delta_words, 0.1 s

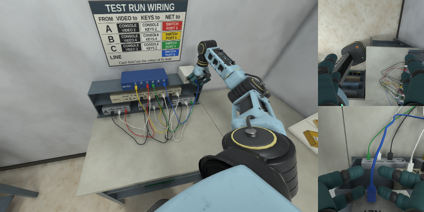R 237 424 606, 0 100 0, -98 0 -20, 18, tips 19 -17 109, 19 17 109, -19 17 109, -19 -17 109. L -494 72 99, 0 100 0, -22 0 97, 112, tips 19 66 131, 19 -66 131, -19 -66 131, -19 66 131. Base. Head -38 45. Camera 646, 0 71 71, 100 0 0

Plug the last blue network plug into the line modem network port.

R up 2 near 1 open 1t500499500i500500500m500501501r500499500 L right 0 tipaway 0 B500500500
